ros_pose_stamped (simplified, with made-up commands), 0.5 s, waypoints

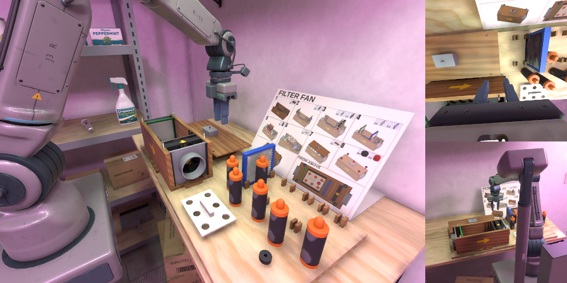R 557 63 206, 0 1 -100, -4 -100 -1, 32. Base. Camera 210 -458 416, 46 78 -42, 85 -53 -4
pose: {position: {x: 0.5572, y: 0.0634, z: 0.2055}, orientation: {x: -1.000, y: 0.018, z: 0.002, w: 0.003}}
gripper: {position: 0.0320}
base: {forward: 0.0000, left: 0.0000, turn_left: 0.000}

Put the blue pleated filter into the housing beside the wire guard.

pose: {position: {x: 0.6114, y: -0.0631, z: 0.1953}, orientation: {x: -1.000, y: 0.018, z: 0.002, w: 0.001}}
base: {forward: -0.0001, left: 0.0000, turn_left: 0.000}
